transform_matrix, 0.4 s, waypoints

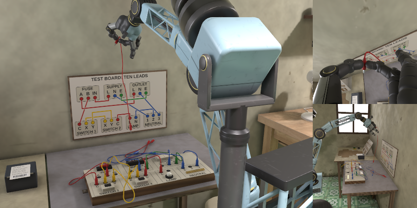R 873 20 1416, 87 2 -50, -30 -78 -55, 4, tips 0 -15 158, 30 95 176, 0 12 160, -30 95 176. Camera -469 645 1519, 82 -51 -27, -53 -85 0
matrix: 0.400 -0.299 0.866 0.873 -0.628 -0.778 0.022 0.020 0.667 -0.553 -0.499 1.416; gripper: 0.004; thumb: 0.000 -0.015 0.158; index: 0.030 0.095 0.176; middle: 0.000 0.012 0.160; ring: -0.030 0.095 0.176

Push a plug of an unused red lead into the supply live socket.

matrix: 0.400 -0.299 0.866 0.872 -0.628 -0.778 0.022 0.020 0.667 -0.553 -0.499 1.416; gripper: 0.000; thumb: 0.000 -0.006 0.153; middle: 0.000 -0.004 0.151
